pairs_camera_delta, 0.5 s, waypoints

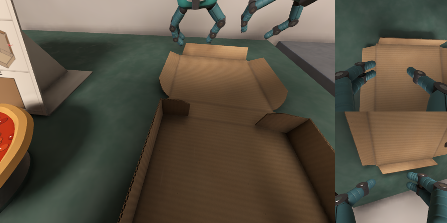R 273 -249 357, -19 31 93, -96 -26 -11, 65, tips 0 -42 140, 12 40 142, -12 40 142. L 82 -219 351, 16 34 93, 97 13 -21, 65, tips 0 42 141, 12 -40 142, -12 -40 142. Base. Head 0 50. Camera 217, 0 -64 -77

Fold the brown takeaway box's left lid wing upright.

R: position x=+34 y=+47 z=-31 rotation rx=+1.4 ry=+3.5 rz=-1.7 grip=+1 thumb thumb_x=+0 thumb_y=-1 thumb_z=+0 index index_x=+0 index_y=+0 index_z=+0 middle middle_x=+0 middle_y=+0 middle_z=+0 | L: position x=-55 y=-21 z=+11 rotation rx=-0.9 ry=+5.0 rz=-1.8 grip=-1 thumb thumb_x=+0 thumb_y=+0 thumb_z=+0 index index_x=+0 index_y=+0 index_z=+0 middle middle_x=+0 middle_y=-1 middle_z=+0 | base forward=+0 left=+0 turn_left=+0.0
